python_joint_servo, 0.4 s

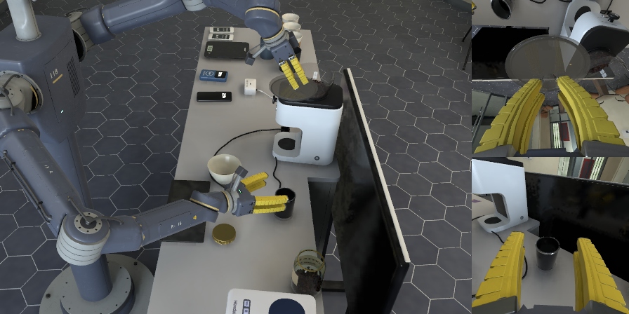R joints 71 43 -95 93 -32 -18 -61, 771 -130 126, 77 61 -19, 62 -78 -1, 89. L joints 112 10 -99 62 -127 101 -144, 803 65 396, 49 13 -86, -27 96 0, 24. Camera 803 -1148 1090, -11 76 -64, 99 16 2
right.servo_j([1.236, 0.750, -1.651, 1.625, -0.553, -0.310, -1.067])
right.gripper.move(0.089)
left.servo_j([1.956, 0.168, -1.732, 1.077, -2.220, 1.757, -2.512])
left.gripper.move(0.024)

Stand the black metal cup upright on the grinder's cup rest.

right.servo_j([1.220, 0.719, -1.654, 1.595, -0.545, -0.337, -1.067])
right.gripper.move(0.088)
left.gripper.move(0.000)
